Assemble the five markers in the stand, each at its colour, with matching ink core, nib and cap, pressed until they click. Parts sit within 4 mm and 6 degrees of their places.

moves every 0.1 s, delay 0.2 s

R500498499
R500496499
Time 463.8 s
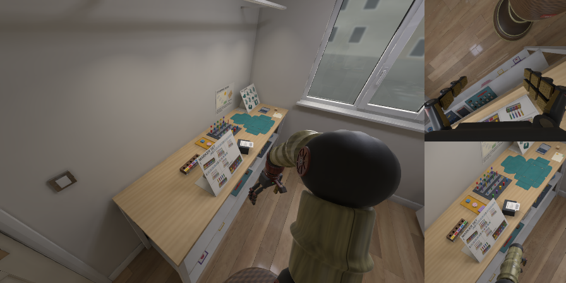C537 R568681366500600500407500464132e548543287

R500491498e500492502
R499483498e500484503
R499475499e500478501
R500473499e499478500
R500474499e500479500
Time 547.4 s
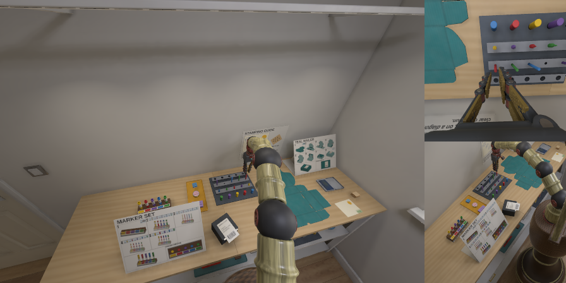C537 R568729453499600500403499475019e556610359

R497498498
hold
hold
hold
R499504498
R499509498
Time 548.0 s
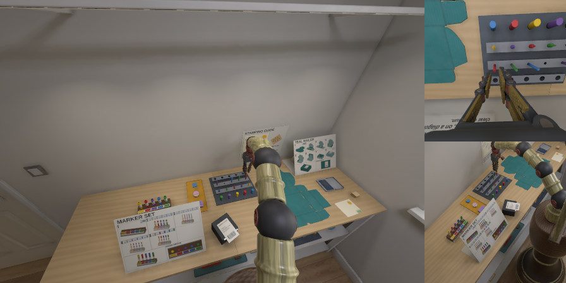C537 R567729452499600500403499475019e555610359

R499512498
R500509499501500500488
R500505498
R500501497
R499499498
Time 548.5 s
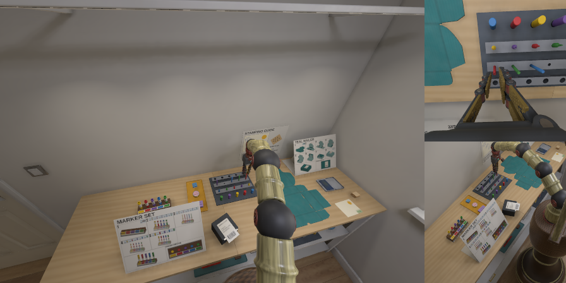C537 R567734452499600500403499475019e555613359

hold
hold
R500498498500500500497
hold
hold
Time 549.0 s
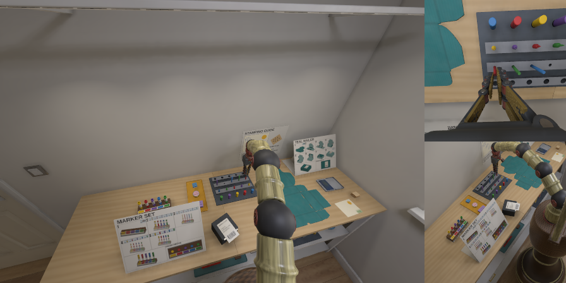C537 R567735452499600500403499475007e556613360

R499498498
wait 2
R499491499
R499482498
R499466498
R496455496
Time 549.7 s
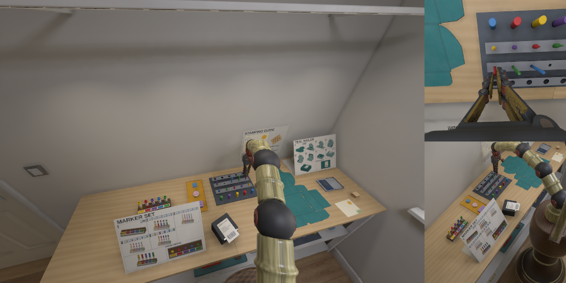C537 R567733452499600500403499475007e555611359

R486450494
R475454490
R462466486
R453480483
R448491481
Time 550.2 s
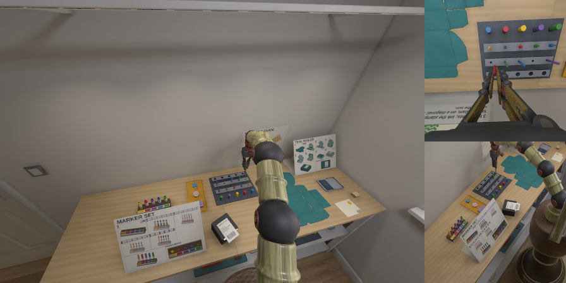C537 R560711450499600501403499475007e549594352

R447496481
R447498480
R447498480
R447497480
R447497480
